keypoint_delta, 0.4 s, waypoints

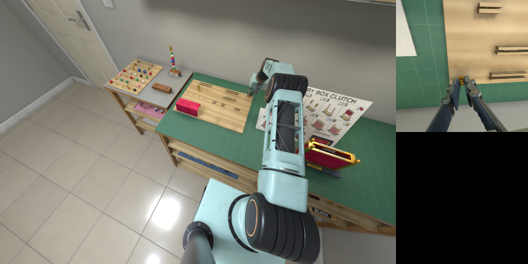R 376 665 724, 5 95 32, -99 0 14, 13. Base. Camera 720, 0 85 52, 100 0 0

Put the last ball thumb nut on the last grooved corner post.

R471491422488500502513500498 B500500500
